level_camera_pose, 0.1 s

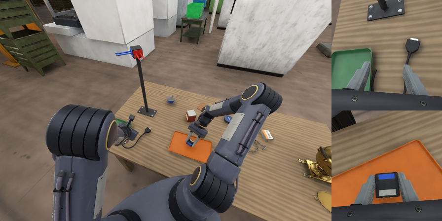R 157 705 362, -45 74 -50, -74 0 67, 39. L -211 637 417, 1 76 65, 85 33 -40, 58. Base. Camera 763, 0 74 67, 100 0 0
R539676340455574450426500567039 L447659354501576565585533460058 B500500500

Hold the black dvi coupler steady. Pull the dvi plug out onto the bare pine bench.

R539681340455574450426500567030
